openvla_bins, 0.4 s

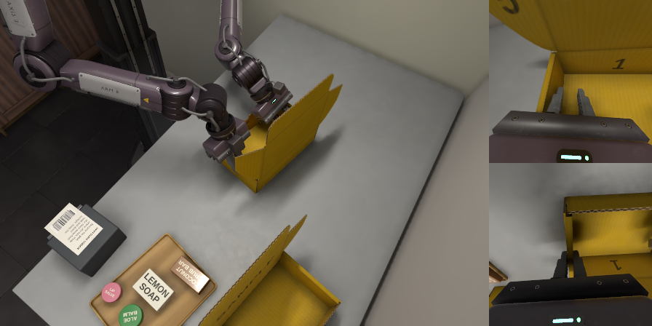R -17 7 884, 27 67 70, 67 -65 36, 10. L 136 -102 984, 62 67 41, -67 73 -17, 27. Base. Camera 834, 1 -50 -87

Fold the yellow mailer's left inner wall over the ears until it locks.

128 128 128 128 128 128 15 130 125 118 129 128 129 66 128 128 128
